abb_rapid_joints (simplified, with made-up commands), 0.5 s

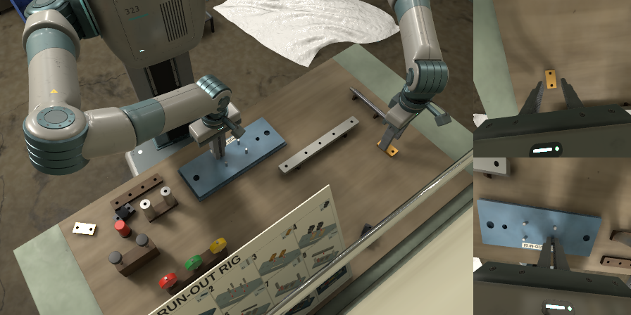R joints 103 11 -110 121 -87 69 -82, 431 12 50, -1 -2 -100, 16 -99 2, 7. L joints 90 60 -94 89 90 -85 -137, 625 455 60, 0 0 -100, 24 -97 0, 46. Torso joints 633. Base. Camera 959 -161 977, -46 20 -87, 45 89 -4
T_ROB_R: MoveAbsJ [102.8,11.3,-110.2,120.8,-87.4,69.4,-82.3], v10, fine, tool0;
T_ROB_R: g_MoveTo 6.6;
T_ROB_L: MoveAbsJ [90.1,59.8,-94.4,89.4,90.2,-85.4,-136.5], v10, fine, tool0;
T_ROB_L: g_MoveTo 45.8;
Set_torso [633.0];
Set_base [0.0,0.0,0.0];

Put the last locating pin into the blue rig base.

T_ROB_R: MoveAbsJ [102.5,12.6,-110.5,122.0,-88.8,68.6,-82.1], v20, fine, tool0;
T_ROB_R: g_MoveTo 0.0;
T_ROB_L: MoveAbsJ [90.1,59.7,-94.4,89.4,90.2,-85.5,-136.4], v10, fine, tool0;
Set_base [0.1,0.4,0.1];
